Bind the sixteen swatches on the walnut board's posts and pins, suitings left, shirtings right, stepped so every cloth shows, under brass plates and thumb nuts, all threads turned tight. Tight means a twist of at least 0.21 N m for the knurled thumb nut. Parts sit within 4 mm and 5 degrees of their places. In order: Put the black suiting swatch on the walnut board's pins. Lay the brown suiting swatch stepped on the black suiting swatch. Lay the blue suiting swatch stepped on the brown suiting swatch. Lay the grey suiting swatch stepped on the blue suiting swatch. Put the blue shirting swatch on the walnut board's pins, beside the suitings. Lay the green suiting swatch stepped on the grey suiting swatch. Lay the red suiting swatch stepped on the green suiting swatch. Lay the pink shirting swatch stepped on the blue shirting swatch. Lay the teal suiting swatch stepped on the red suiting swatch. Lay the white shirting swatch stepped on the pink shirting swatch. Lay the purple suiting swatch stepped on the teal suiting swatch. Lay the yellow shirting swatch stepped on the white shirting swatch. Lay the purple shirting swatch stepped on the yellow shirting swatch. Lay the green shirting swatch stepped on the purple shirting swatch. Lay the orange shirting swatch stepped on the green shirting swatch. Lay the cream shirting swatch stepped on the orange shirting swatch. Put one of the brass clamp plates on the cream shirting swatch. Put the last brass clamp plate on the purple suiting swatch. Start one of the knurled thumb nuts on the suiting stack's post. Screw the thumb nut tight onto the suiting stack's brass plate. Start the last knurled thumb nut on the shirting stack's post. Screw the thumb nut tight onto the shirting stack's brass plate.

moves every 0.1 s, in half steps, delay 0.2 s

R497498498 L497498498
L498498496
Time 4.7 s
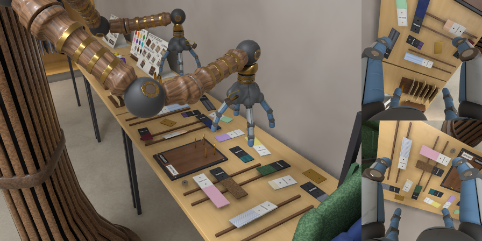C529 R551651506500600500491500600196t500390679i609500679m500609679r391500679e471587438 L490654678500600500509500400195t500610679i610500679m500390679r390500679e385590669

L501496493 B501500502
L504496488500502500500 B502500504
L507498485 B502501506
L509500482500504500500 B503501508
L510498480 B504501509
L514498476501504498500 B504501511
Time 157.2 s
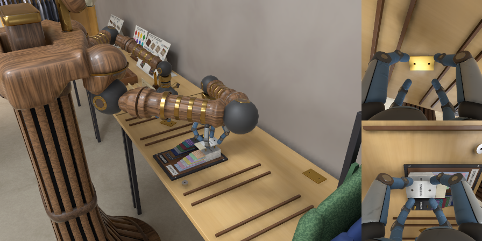C529 R525704565500600500404500529069t500456677i545497678m498544677r455502678e539617463 L469717656500600500599500516092t500556679i556500679m500444678r444500679e387613711

R498502499 L498512499
R498506499498500499500 L498528499
R498510499 L500536497
R497510500 L500534497
R497508500 L498526499
R498506499 L497518500
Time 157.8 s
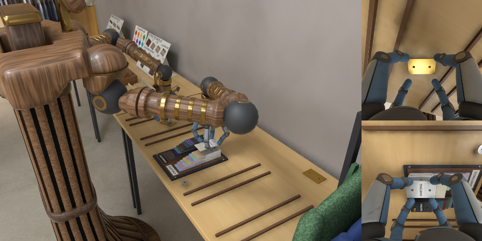C529 R525706565500600500404501529069t500456677i545497678m498544677r455502678e539617464 L469723656500600500599500516092t500556679i556500679m500444678r444500679e388616711

R498506499 L497510498
R498504499
R498502499 L498500499
hold
hold
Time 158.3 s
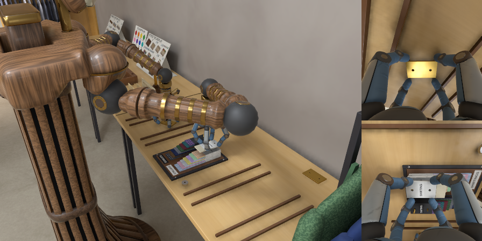C529 R524707565500600500404501529069t500456677i545497678m498544677r455502678e539619464 L469727656500600500599500516092t500556679i556500679m500444678r444500679e388619710

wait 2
R500502497506500502500t500506499i490503497m502491498r510498497 Lt500494499i495500500m500505500r505500500
R501506496511502506500t500506498m502490497r511498496 Lt500488499i489500500m500510500r511500500
R499512494i489503496 Lt500488500i488500500m500511500r512500500
R497516498e499508502 Lt500499500i498500500m500502500r502500500
R497514500497500498500t500506498m503490497 Lt500495499i492500498m500508498r508500498
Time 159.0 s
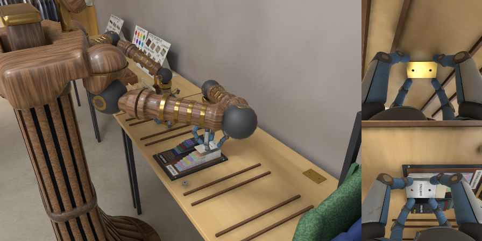C529 R525708565498600503404497529068t500456678i544497678m497544678r456503678e538621460 L469727656500600500599500516083t500550679i552500679m500448678r448500679e388619710

R499510502495498496500i490503497 Lt500493498i491500497m500510497r510500497
R499508502494498495500 Lt500492498i489500497m500511497r511500497
R497506500495500496500 L498502499t500493498i490499497m501512497r511501497
Li489498497m502512497r512502497
R498500499498500499500 Lt500493497i489498496m503513496r513503496
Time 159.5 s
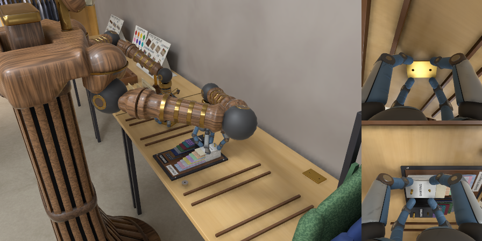C529 R525712565500600501404500529067t500456677i543496677m496543677r457504677e539621463 L469727656500600500599500516069t500543678i544502678m498454678r455498678e388619710

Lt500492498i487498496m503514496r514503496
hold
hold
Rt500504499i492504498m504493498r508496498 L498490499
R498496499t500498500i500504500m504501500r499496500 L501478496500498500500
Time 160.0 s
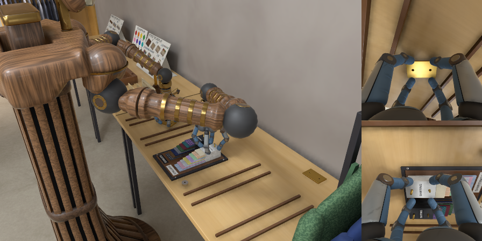C529 R524713565501600500404501529067t500456677i543496677m496542677r457504677e539621465 L469727656500600500599500516067t500542678i542503678m496456678r456497678e388619710

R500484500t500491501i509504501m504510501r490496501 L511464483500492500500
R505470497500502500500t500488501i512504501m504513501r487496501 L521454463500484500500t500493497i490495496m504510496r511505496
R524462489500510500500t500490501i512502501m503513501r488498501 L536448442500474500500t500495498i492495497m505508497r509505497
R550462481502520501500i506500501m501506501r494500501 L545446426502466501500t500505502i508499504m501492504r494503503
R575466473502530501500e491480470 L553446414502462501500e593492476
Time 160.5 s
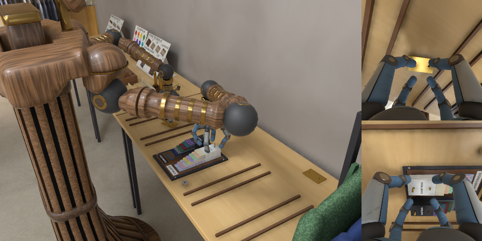C529 R526708565501600499405501530086t500447678i552500678m500552678r448500678e539619464 L473718651500600500597500525050t500536676i533501675m500466675r466499675e391617710

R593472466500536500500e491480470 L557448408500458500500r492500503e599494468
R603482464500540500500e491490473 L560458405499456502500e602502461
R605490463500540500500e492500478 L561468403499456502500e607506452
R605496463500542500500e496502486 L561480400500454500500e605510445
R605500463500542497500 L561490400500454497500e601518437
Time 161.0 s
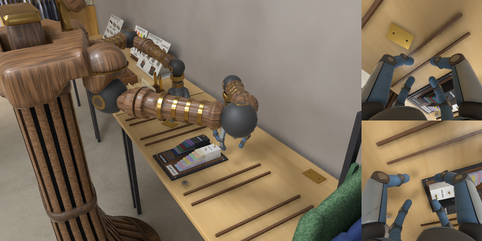C529 R550701557500600500420500559093t500444679i556500679m501556679r444500679e536614455 L489705626499600500579500561065t500543679i542500679m500458679r457500679e416616702

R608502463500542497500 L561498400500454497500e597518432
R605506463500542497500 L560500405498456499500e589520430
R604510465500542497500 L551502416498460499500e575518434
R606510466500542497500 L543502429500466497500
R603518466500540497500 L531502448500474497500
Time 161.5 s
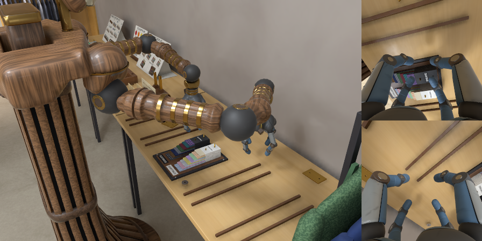C529 R581702546499600500450500587092t500444679i556500679m501556679r444500679e535616453 L506703598499600500546500589066t500543679i542500679m500458679r457500679e444619684

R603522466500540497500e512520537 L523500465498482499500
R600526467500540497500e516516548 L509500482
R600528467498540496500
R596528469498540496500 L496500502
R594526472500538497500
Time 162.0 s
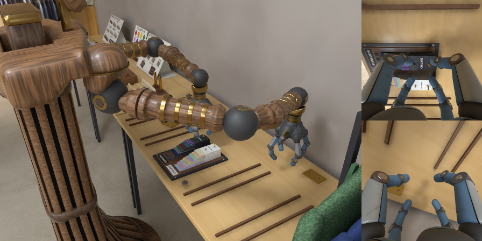C529 R610709536498600500487499599092t500444679i556500679m501556679r444500679e538620460 L513704587499600500529500596066t500543679i542500679m500458679r457500679e455621673

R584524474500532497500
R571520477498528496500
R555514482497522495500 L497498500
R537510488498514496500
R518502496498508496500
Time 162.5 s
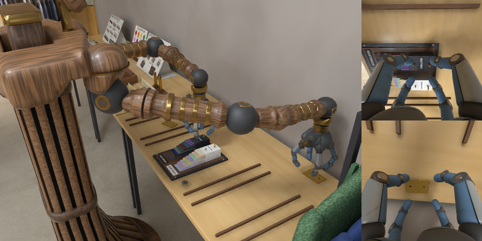C529 R634716528498600501520500598092t500444679i556500679m501556679r444500679e542627480 L513704587500600500529500596066t500543679i542500679m500458679r457500679e455621673

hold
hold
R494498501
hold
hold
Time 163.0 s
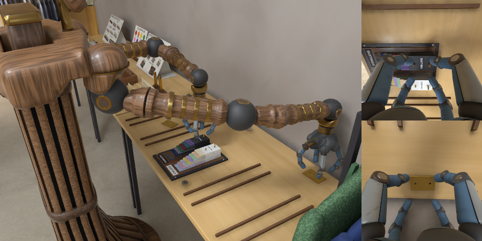C529 R639717526499600500525500597092t500444679i556500679m501556679r444500679e543628487 L513704587500600500529500596066t500543679i542500679m500458679r457500679e455621673

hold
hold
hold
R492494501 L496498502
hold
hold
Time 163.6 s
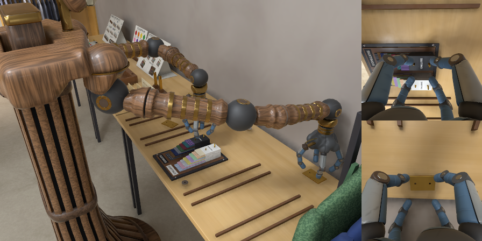C529 R639717526500600500525500597092t500444679i556500679m501556679r444500679e543628487 L513704587500600500529500596066t500543679i542500679m500458679r457500679e455621673

hold
R493510502 L486498517500508500500t500504500i505500500m500495500r496500500
R493526502 L474498536500516500500t500510500i510500500m500490500r490500500
R493534502 L464498553500526500500t500512500i513500500m500487500r488500500
R494532501e496518528 L456498565500534500500e449490549
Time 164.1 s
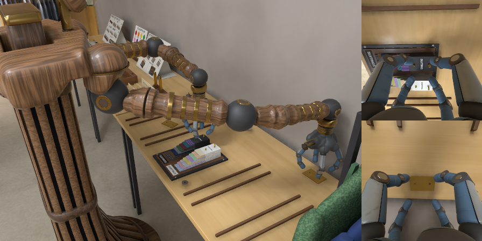C529 R638718527500600500525500597092t500444679i556500679m501556679r444500679e542628487 L512704589500600500532500595067t500544679i543500679m500457679r457500679e454621675

R496524499e497512526 L447500580500542500500m500495500e433486559
R496514499e496512528 L441504591500546500500e419490564
R494506501e496510525 L438514594500548500500e412494560
Re497506523 L437524596500548500500e411498555
L438528594502548501500e408500552
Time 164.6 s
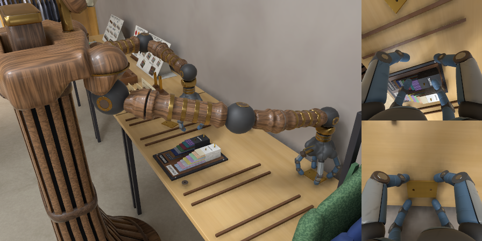C529 R638726527500600500525500597092t500444679i556500679m501556679r444500679e542632490 L500705609500600500562500578091t500556679i556500679m500444679r445500679e436618690

L440528593502548501500e413496543
Rm499500500 L440528593500548500500e408492539
L439524590500546500500e406490535
L445518579502540501500e421486526
L455516567502534501500
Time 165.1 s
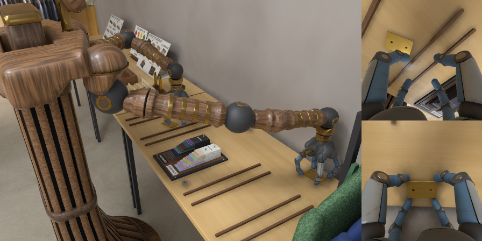C529 R638726527500600500525500597092t500444679i556500679m500556679r444500679e542632490 L485712632500600500589500545091t500556679i556500679m500444679r445500679e410617705

Ri500501499 L468512551502526501500
L477508535500518500500
L486504517500510500500
hold
Rm500501500
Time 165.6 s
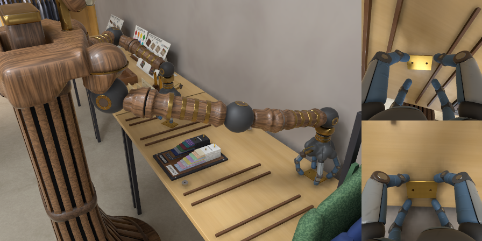C529 R638726527500600500525500597092t500444679i555500678m500555679r444500679e542632491 L473717652500600500599500512091t500556679i556500679m500444679r445500679e392614710

R496500499500500500500
hold
hold
hold
hold
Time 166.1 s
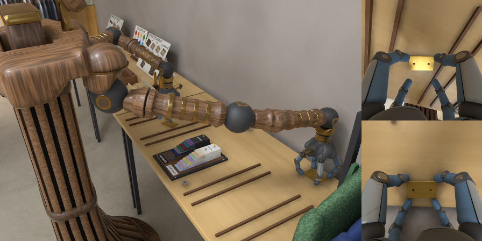C529 R638726527500600500525500597092t500444679i555501678m500555679r445500679e542632490 L472717652500600500599500510091t500556679i556500679m500444679r445500679e391614710

Ri500499501
hold
L500500500
Rr500500501
L498498499
Rt500502500i497500500m500498500r502500500
Rt500508500i492500500m500492500r508500500
Rt500512500i488500500m500488500r512500500
Rt500507500i493500500m500493500r508500500
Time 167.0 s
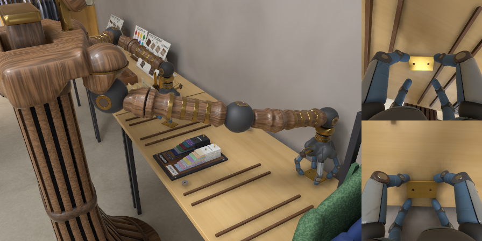C529 R638726527500600500525500597092t500444679i555500679m500556679r445500679e542632491 L472717652500600500599500510091t500556679i556500679m500444679r445500679e392614710

Rt500503499i493500499m500494499r506500499
Rt500506498i489500497m500491497r510500497
Rt500507498i488500497m500490497r511500497
Rt500507498i488501496m501490497r511500497
Rt500506498i488502496m502490497r511499496
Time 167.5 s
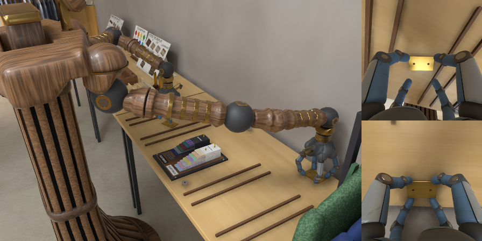C529 R638726527500600500525500597072t500454678i546499679m499546678r454500678e542632491 L472717652500600500599500510091t500556679i556500679m500444679r445500679e392614710

Rt500507498i487502496m502489497r511498496
Rt500508498i486503496m502488496r512497496
Ri486503495m502487496r512497496
hold
R496500499
R496490499
R493478499501498498500
R475464506501492498500
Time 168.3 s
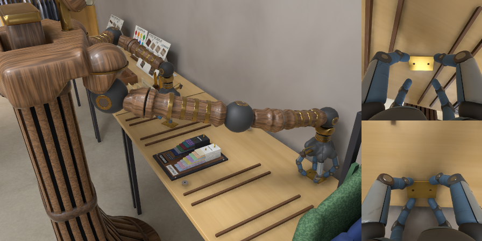C529 R638726527500600500525500597067t500457678i543496678m496543678r457504678e542632491 L472717652500600500599500510091t500556679i556500679m500444679r445500679e392614710

R456456514500484500500
R438456517500478500500
R425462525502472501500
R414460529502468501500
R403456533500462503500e490474449
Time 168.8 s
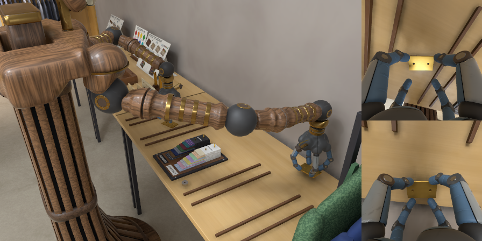C529 R630718530501600499514500599065t500457678i543496678m495542678r457504678e541627475 L473717652500600500599500510091t500556679i556500679m500444679r445500679e391614710

R396454535500460503500e489468453
R392456537500460503500e492476465
R391462539500458503500e493480474
R391468539502456504500e493488479
R389476537502456504500e496490486
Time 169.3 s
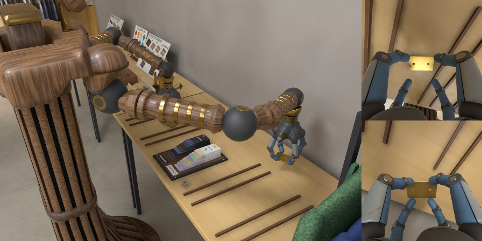C529 R603708539502600499479501598065t500457678i542496678m495542678r457504678e537620458 L473717652500600500599500510091t500556679i556500679m500444679r445500679e391614710

R388484539500456503500e498492493
R385490539500456503500e500498500
R385494539500458503500e504500511
R388496539500456503500e506500515
R387498540500456503500e508502519
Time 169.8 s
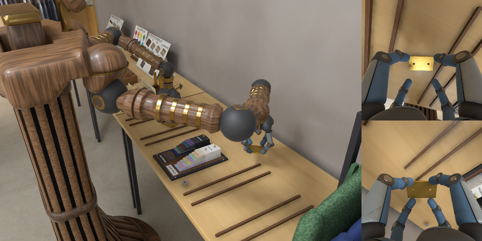C529 R573703549501600500441500581065t500457678i542496678m495542678r457504678e535616452 L473717652500600500599500510091t500556679i556500679m500444679r445500679e392614710

R388500539500458503500e511506529
R389500537499458502500e512506533
R399500535499460502500e515502540
R412500530500466503500e513506536
R430502524500474503500e511508529
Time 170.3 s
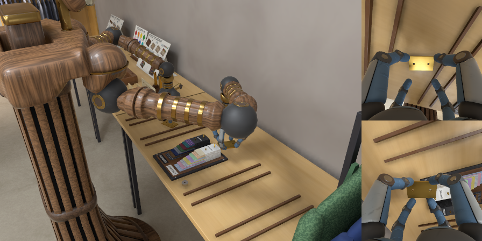C529 R542703560501600500413501550065t500457678i542496678m495542678r457504678e537616457 L472717652500600500599500510091t500556679i556500679m500444679r445500679e392614710

R449498516502480501500e507500526
R468500508500488500500e505504519
Re503504510
R496498499500500503500
hold
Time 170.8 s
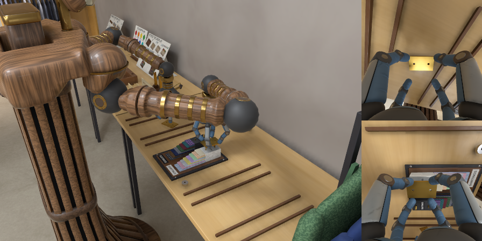C529 R525703566501600500404501529065t500457678i542496678m495542678r457504678e539616464 L472717652500600500599500510091t500556679i556500679m500444679r445500679e392614710

hold
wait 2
R500498500
R501500498
R501500498
hold
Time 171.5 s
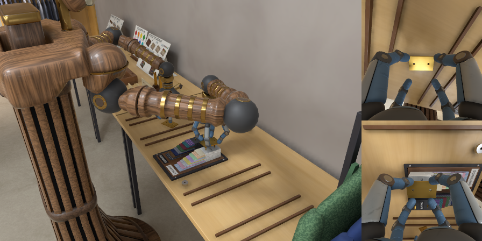C529 R525704566499600500404500529065t500457678i542496678m495542678r457504678e539616464 L472717652500600500599500510091t500556679i556500679m500444679r445500679e392614710

hold
R497500498 L497514500
R497504498501500498500 L496528499500502500500
R498508499 L497534498
R498508499 L497532500500502500500
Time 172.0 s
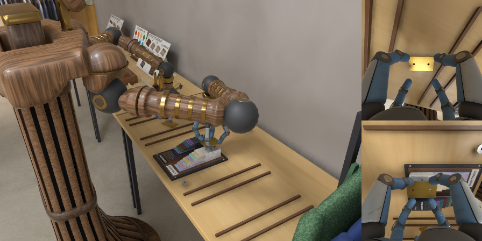C529 R525704566499600500404500529065t500457678i542496678m495542678r457504678e539616464 L472718653500600500599500510091t500556679i556500679m500444679r445500679e392615710

R498506499 L498526499
R498506499 L498518499
R497506498 L498510499
R497504498
hold
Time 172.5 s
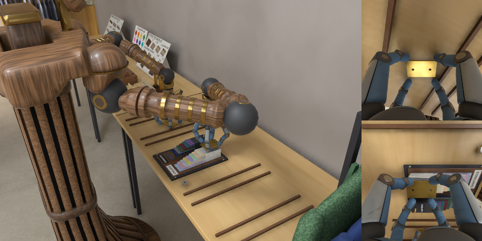C529 R525706566500600500404500529065t500457678i542496678m495542678r457504678e539618464 L472726652500600499600500509091t500556679i556500679m500444679r445500679e392620710

hold
hold
R498498499
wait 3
R500500497505502504500 Lt500494500i494500500m500506500r506500500
R501506496509504505500 Lt500489500i488500500m500512500r511500500
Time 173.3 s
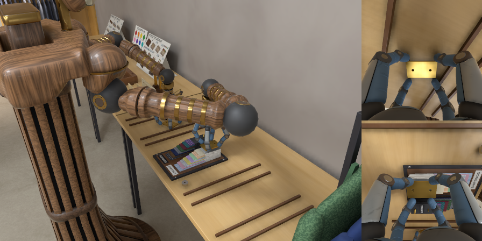C529 R525708566500600500404500529065t500457678i542495678m495542678r457505678e539619464 L472727652500600500600500509092t500556679i556500679m500444679r445500679e393620710

R501512496508504503500 L498500499t500488500i488500500m500512500r512500500
R498514499 Lt500498499i497500499m500504499r503500499
R497510500497500498500 Lt500494498i491500497m500510497r510500497
R496504502494498495500 Lt500492498i490499497m500512497r511501497
R498500503492498497500 Li489499497m501512497r512501497
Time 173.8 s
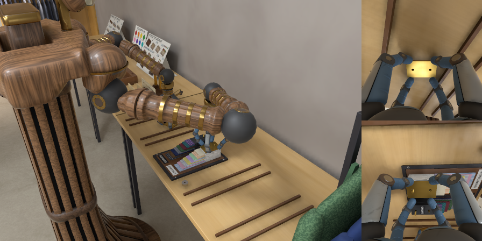C529 R525711565497600505405496531065t500457678i542495678m495542678r457505678e537623459 L472726652500600500600500509073t500546679i547501679m499453679r453499679e392620710

R499500502494498498500 Lt500493498i489498497m502512496r512502497
Lt500492498i488498497m503513496r513502496
R498500499 Lt500491497i487498496m503514495r514503495
Li486498496m503515495r515503495
hold
hold
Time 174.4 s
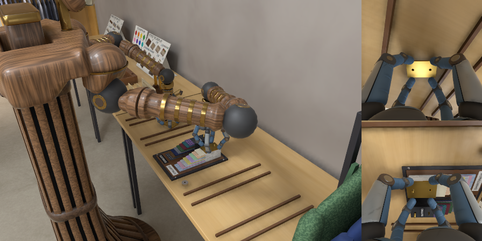C529 R525711566500600500404500530065t500458678i542495678m495542678r457505678e539621464 L472726652500600500600500509067t500543678i543503678m497456678r457497678e392620710

Rt500505498i490504497m504492497r509496497 L497492500i489496496m504513496r513504496
R498496499t500498499i499504499m504500499r500496499 L500478497t500492497i490496496m504512496r512504496
R499482502t500490501i509504501m504510501r490496501 L508464483500492500500t500493497m504510496r510505496e521482496
R503468505500498500500t500487501i513504501m504514501r487496501 L519454466500484500500t500494498i492495497m504509497r509505497e536482493
R521466522500496500500t500489501i513503501m503513501r488497501e509476525 L532448446500474500500t500495498m504508497r508505497e557490486
R541470542500492500500i507501501m501507501r494499501 L542446431502464501500e573492481
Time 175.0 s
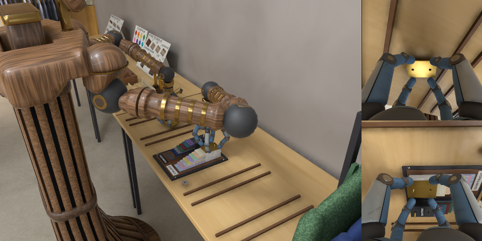C529 R525710566500600500404500530070t500455678i544497678m497544677r456502677e539620464 L473723651500600500599500512064t500542678i542505678m496458678r458495678e393618710

R559480561500488500500t500499500 L549446422500458500500e585496473
R570490576500486500500 L554448415500456500500e589500468
R575498582500486500500 L556456409500454500500e599500458
R577504583501486498500 L556466407500452500500e602502451
R577510583501484498500e506518586 L558478403500450500500e598514447
